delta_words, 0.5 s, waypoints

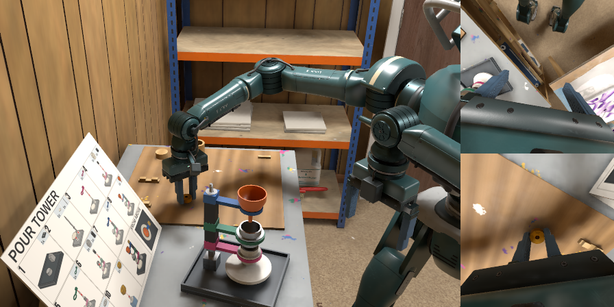R -107 723 1065, 0 100 0, -81 0 -58, 27. L 279 556 726, 0 100 0, 60 0 -80, 110. Base. Camera 754, 1 49 87, 100 -1 0

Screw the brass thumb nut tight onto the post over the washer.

R right 10 up 96 near 35 tipnear 1 ccw 13 close 27 L right 0
